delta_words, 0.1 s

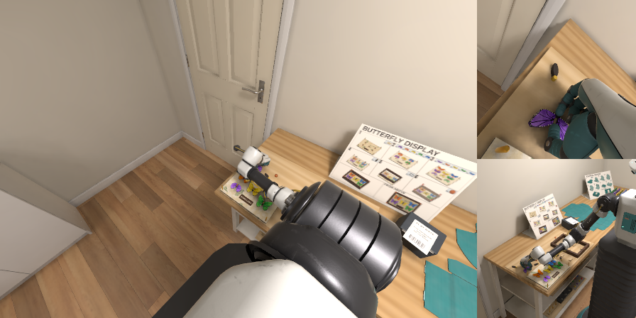R 111 734 583, 0 100 0, 59 0 81, 6, tips 18 31 107, 18 61 108, 7 44 68, -10 40 60, -21 40 55. Base. Head -46 49. Camera 739, 0 75 66, 100 0 0

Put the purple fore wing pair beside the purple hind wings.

R up 6 away 1 close 6t499503498i501495498m500500497r500501499l500500499 B500500500
